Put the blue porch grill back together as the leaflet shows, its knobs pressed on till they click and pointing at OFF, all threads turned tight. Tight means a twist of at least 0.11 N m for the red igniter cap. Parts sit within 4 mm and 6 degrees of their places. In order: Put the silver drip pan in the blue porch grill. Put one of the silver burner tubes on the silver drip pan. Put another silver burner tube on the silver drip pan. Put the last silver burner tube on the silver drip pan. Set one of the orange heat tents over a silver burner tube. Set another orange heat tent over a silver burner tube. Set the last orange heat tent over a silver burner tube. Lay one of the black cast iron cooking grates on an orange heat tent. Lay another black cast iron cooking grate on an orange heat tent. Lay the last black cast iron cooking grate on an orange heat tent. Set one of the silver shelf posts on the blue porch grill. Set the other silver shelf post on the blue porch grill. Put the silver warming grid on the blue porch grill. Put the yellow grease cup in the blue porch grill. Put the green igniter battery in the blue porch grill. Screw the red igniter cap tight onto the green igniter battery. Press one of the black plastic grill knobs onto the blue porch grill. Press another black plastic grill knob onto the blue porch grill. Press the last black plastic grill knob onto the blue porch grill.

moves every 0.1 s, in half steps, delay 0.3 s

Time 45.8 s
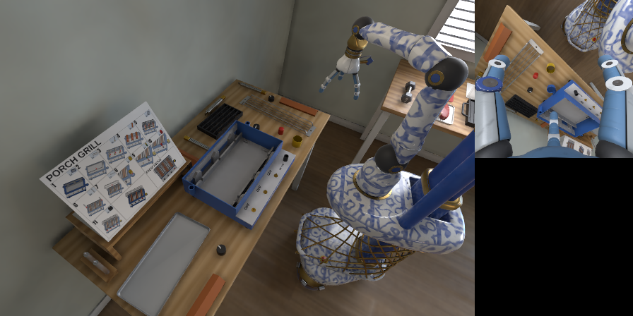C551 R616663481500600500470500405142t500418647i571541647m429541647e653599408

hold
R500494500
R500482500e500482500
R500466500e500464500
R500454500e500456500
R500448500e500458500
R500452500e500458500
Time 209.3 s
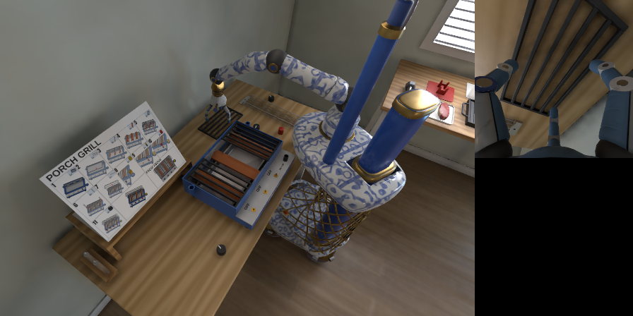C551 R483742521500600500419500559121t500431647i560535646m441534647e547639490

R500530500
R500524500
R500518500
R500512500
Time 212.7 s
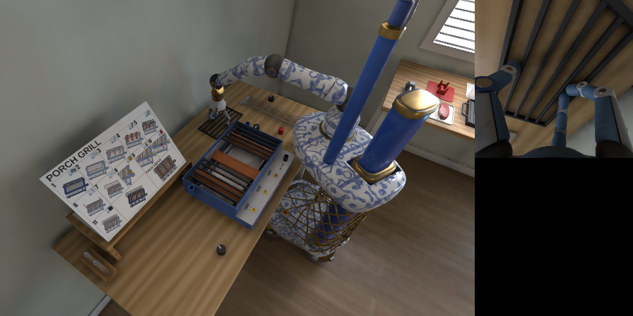C551 R482750521500600500419500558063t500434647i507526638m493526638e545646491

R496510505
R496510505i493465487m507465487
hold
R498510504i495466488m506466488
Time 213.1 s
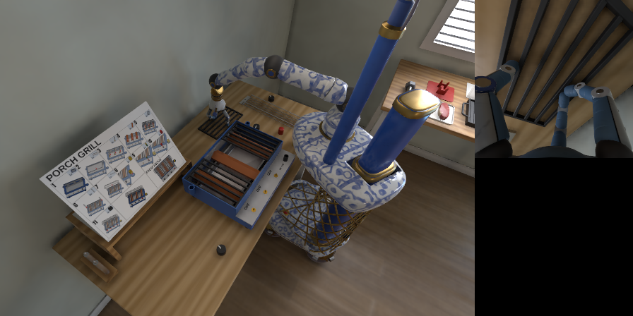C551 R481750522500600500419500558062t500432646i507524638m493524639e545647491

Rt500564483m505465488
R499510502i496465489m504465489
hold
Ri498464489m502464489
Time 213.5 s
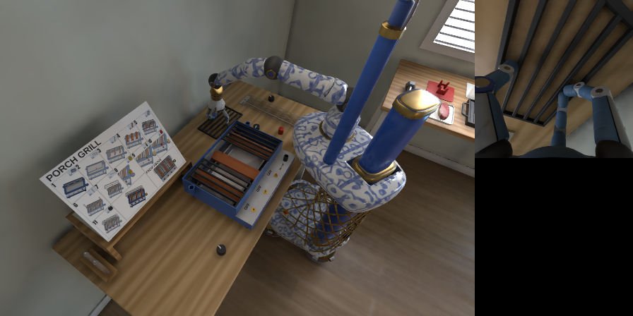C551 R481750523499600500419499558062t500431646i507523638m493523639e545648491

hold
Ri499463490m501463490
R503508499
R503502499t500563483i501462490m500463490
R503494499
R501490498
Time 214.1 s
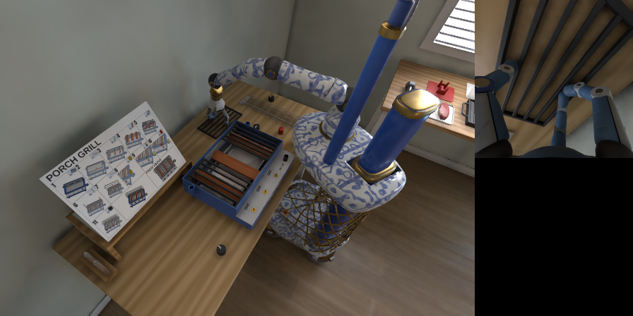C551 R481749523499600500419499558062t500431646i507524639m493523639e545648491

R500486500
R500480500
R502476501
R503474499
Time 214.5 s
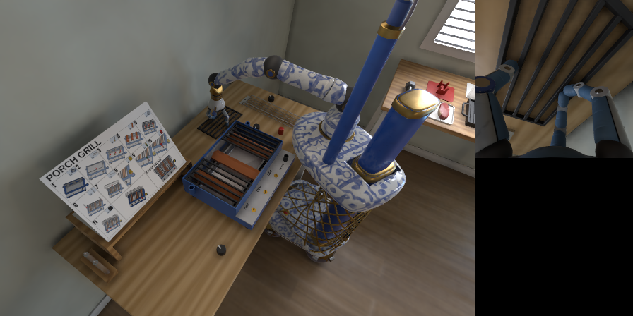C551 R481749523500600500419500558062t500432646i506524639m493524640e545647491

R500468500
R500474500
hold
R500492500
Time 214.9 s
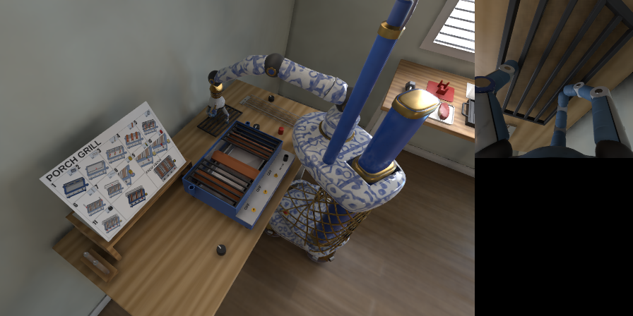C551 R481745523500600500419500558062t500432646i507524640m493524640e546645491

hold
hold
hold
hold
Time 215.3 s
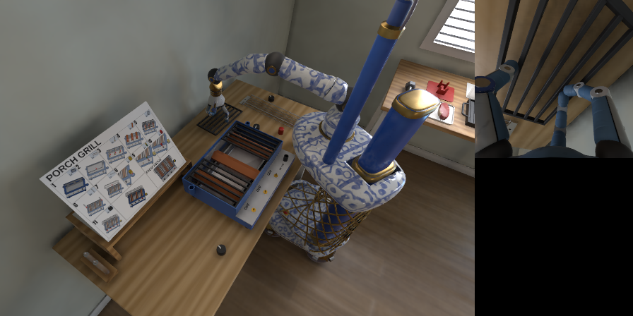C551 R481743523500600500419500558062t500432646i506524640m493524640e546643491

R503464499
R503430499
R503406499
R502402494
R505404478499492497500
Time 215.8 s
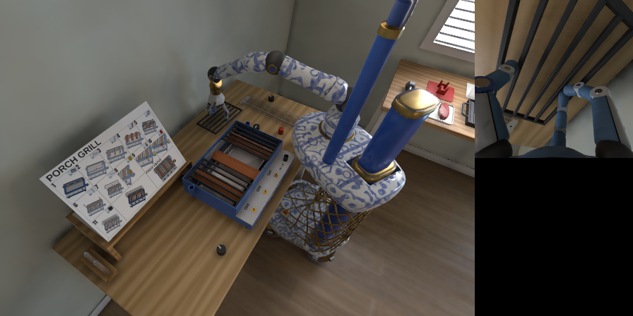C551 R480738523499600500419499558062t500432646i506524640m493524640e546641491

R511414459499482497500
R516430435500470500500e522428457
R521448418500462500500
R522456412499460497500
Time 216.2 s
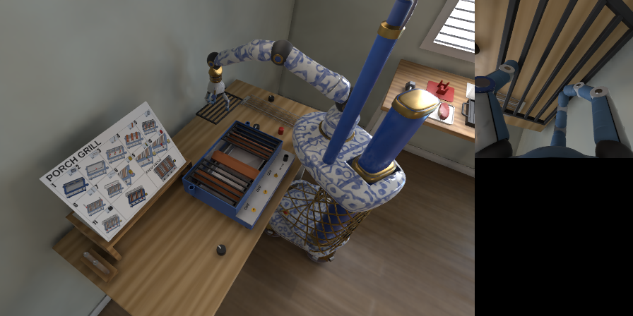C551 R482717518500600500415500553062t500432646i506524640m493524640e551625487

R522458410499460497500
R522462410498458499500
R521468407498458499500
R522476405499458497500
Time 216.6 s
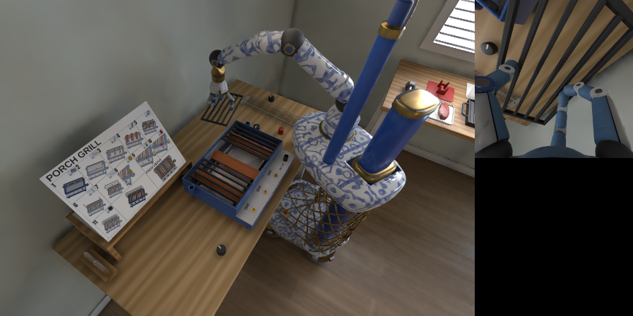C551 R486708500499600501404499526062t500432646i506524640m493524640e557611477

R521480407501458498500
R519486417500462500500
R518492430498468499500
R516494435499470497500
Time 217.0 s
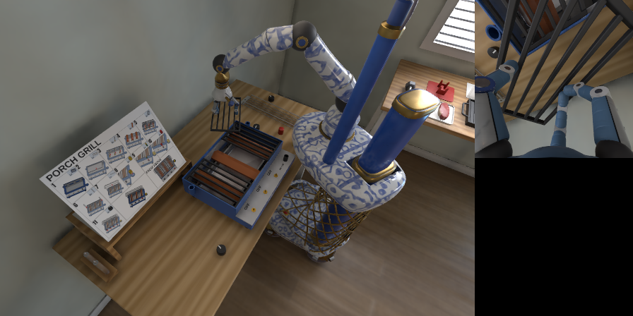C551 R491703480498600501400498494062t500432646i506524640m493524640e564602469

R516496431501468498500
R520496422500464500500
R522496410500460500500
R522494405501456498500
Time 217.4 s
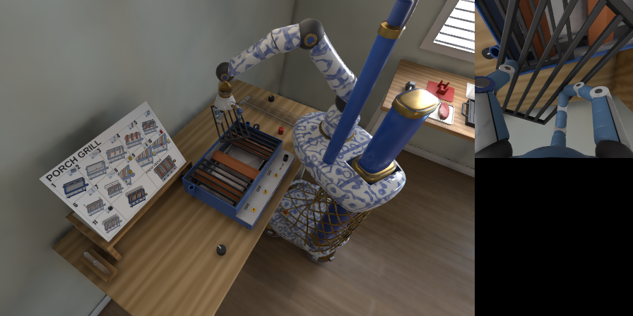C551 R494703465498600500405498470062t500432646i506524640m493524640e566599465

R523496403501456498500
R524496406500456500500
R524496406500456500500
R523496403502456501500
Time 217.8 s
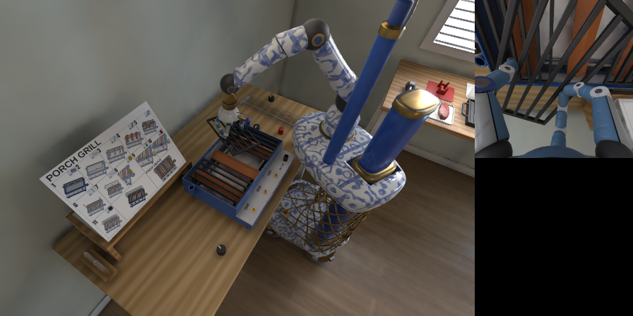C551 R499703444497600500419498442062t500432646i506524640m493524640e569597459

R521502409503458499500
R515518437501472498500
R509534467500486500500
R505530489500494500500t500564483i484471481m516471481
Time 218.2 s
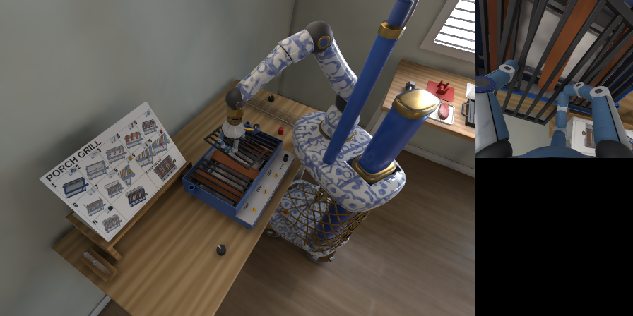C551 R504704424497600500442498418062t500432646i506524640m493524640e569597452

R503514497
hold
hold
hold
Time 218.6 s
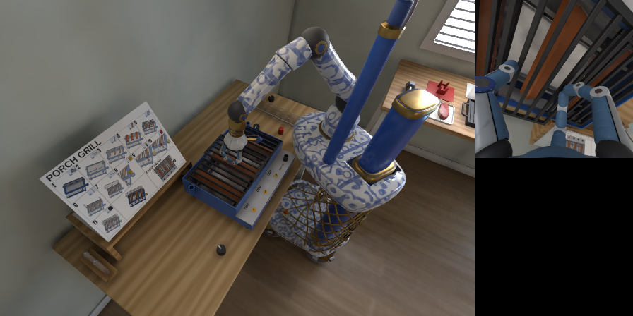C551 R505710419497600500448498414062t500432646i506524640m493524640e566600450

hold
hold
R502502501499500497500
R502508501496500494500
R502512501
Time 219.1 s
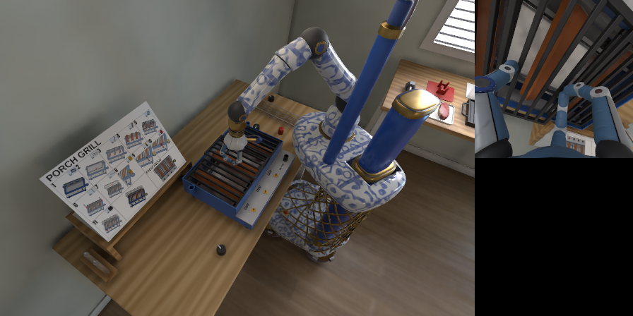C551 R505710420497600500448498415062t500432646i506524640m493524640e566600450

R502512501499500497500
R501506503
R496500505
R493496506
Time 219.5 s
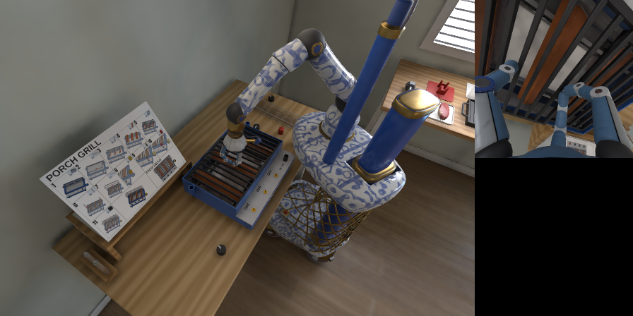C551 R506714419500600497448497415062t500432646i506524640m493524640e564602451

R491496505
R495500502504500502500e500502489
R499504502505500504500e504498484
R502506501504500506500e506496485
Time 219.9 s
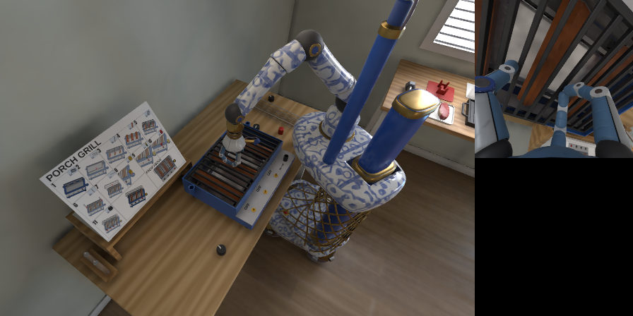C551 R504714420500600497448497415062t500432646i506524640m494524640e563603452

R503508499504500506500
R504508500
R504506500
R503502499502500501500
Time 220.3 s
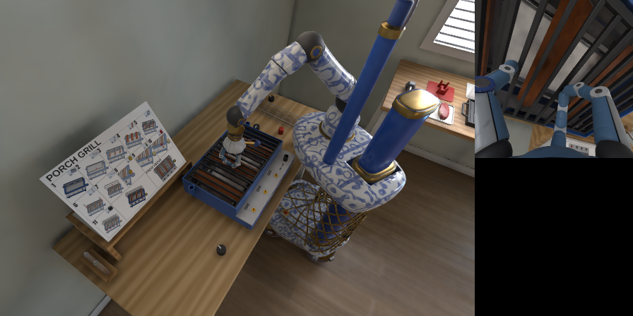C551 R504717420497600499448497415062t500432646i506524640m494524640e563603449

R503498499
hold
hold
R502502501500500500500t500535498i490484492m510484491
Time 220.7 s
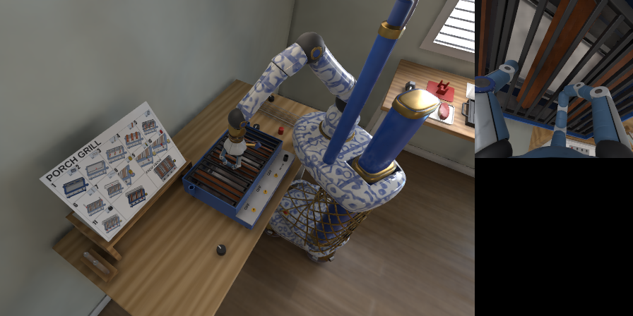C551 R505718420495600500448498415062t500432646i506524639m493524640e563603448

Rt500499500i499500500m501500500
Ri501500500m499500500
Rt500497500i502499500m498499500
Rt500498500i503500500m498500500
Rt500498500i503501501m497501501
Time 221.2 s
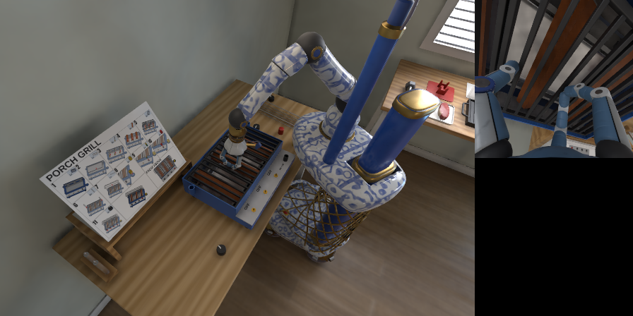C551 R505718420495600500448497415064t500432646i506525639m493525640e563603448

Rt500496500i518504505m482504504
Rt500494500i537507506m463507506
Rt500491501i552515503m449514503
Rt500492501i545512500m460510501
